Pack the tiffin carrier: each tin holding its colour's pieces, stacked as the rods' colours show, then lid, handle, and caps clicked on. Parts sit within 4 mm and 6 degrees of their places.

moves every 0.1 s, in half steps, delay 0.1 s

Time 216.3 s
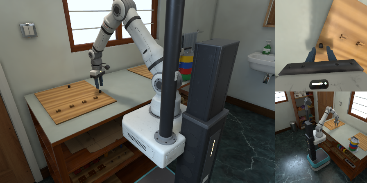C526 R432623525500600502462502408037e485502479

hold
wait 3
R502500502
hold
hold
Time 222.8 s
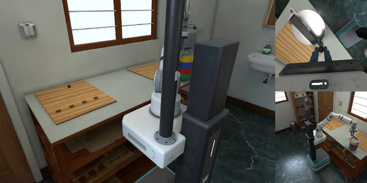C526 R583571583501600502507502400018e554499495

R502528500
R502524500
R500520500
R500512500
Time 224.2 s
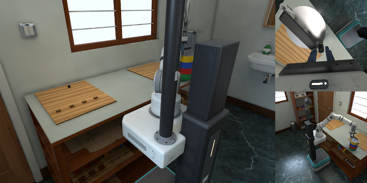C526 R583579583500600501507502400029e555500496

R502476500498500500500
R500480498
R500490500
hold
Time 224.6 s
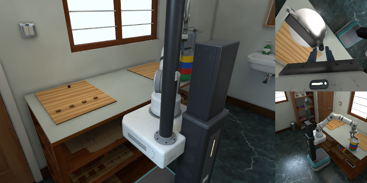C526 R583575583500600501507501400029e555500496

hold
R500500500500500500471
hold
hold
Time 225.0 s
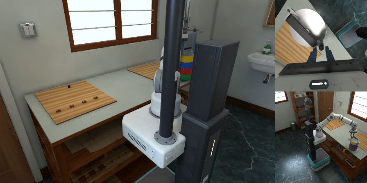C526 R583574583500600501507501400027e555500496

hold
hold
hold
hold
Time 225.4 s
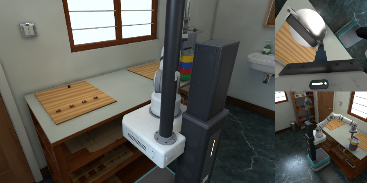C526 R583574583500600501507501400000e555500496

R500504500
R500506500
R500506500
R500504500
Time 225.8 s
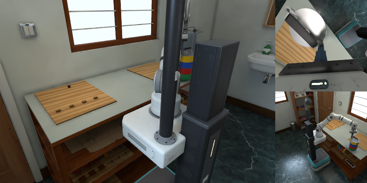C526 R583575583500600501507501400000e555500496

hold
R500502500
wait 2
R500508500
R500516500
R500522500
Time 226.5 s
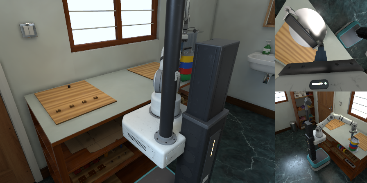C526 R583575583500600501507501400000e555500496

R500528500
hold
R500528500
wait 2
R500508500
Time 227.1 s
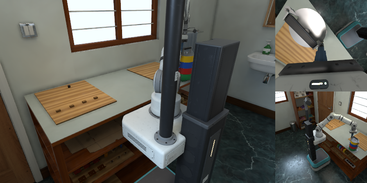C526 R583576583500600502507502400000e555500496

R500486500
R500458500
R494436498500500500537
R472452494500502500500
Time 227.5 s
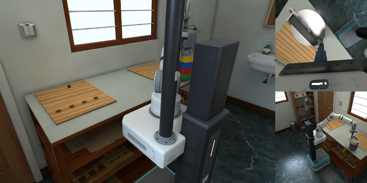C526 R583570583500600501507501400000e554500496

R442482492500506502500
R411502485500510502500
R391512482500510502500
R381518479500510502500
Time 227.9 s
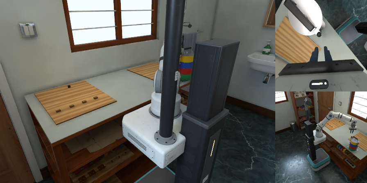C526 R566567580499600501502501400028e547494491

R377522479500512504500
R377526479500512504500
R377526479500512504500
R377526479500512504500
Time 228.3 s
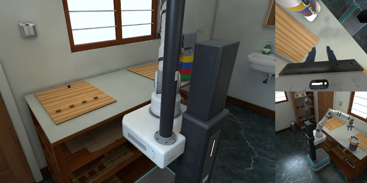C526 R543572576497600501494501400037e539491487

R377526479500512504500
R377528479500512504500
R377528481500512504500
R379528481502512504500
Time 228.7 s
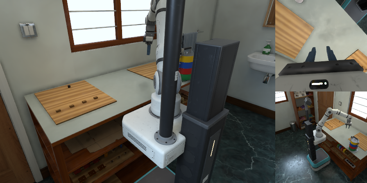C526 R513578571494600501484501401037e528490484

R379530479502512504500
R379530479500512504500
R379532479500512502500
R379532481502512502500
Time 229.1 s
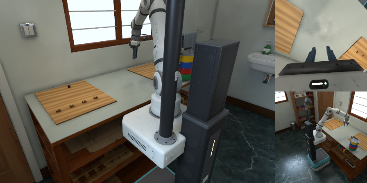C526 R491584568493600502476501403037e521490484

R379532481502512504500
R379530481502512504500
R379532481500510504500
R379532481500510504500
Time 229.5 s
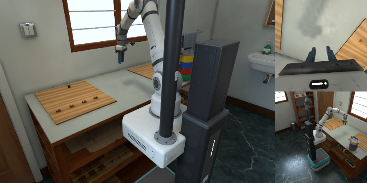C526 R465591563491600504468501405037e510494486

R381532481502512504500
R381532481502512504500
R379534479502512504500
R379536481502512504500
